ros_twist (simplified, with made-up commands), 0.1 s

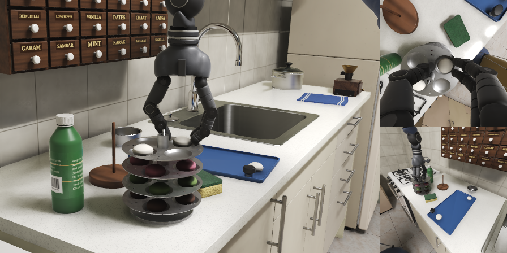R 586 -251 1068, -1 0 -100, -100 -7 1, 38, tips 0 -31 177, 15 30 178, -15 30 178. Camera 501 608 1307, 7 -96 -25, -100 -9 4

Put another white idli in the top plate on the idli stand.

twist: {linear: {x: 0.000, y: 0.000, z: 0.000}, angular: {x: 0.00, y: 0.00, z: 0.00}}
gripper: {position: 0.042}
thumb: {thumb_x: 0.000, thumb_y: 0.000, thumb_z: 0.000}
index: {index_x: 0.000, index_y: 0.000, index_z: 0.000}
middle: {middle_x: 0.000, middle_y: 0.000, middle_z: 0.000}
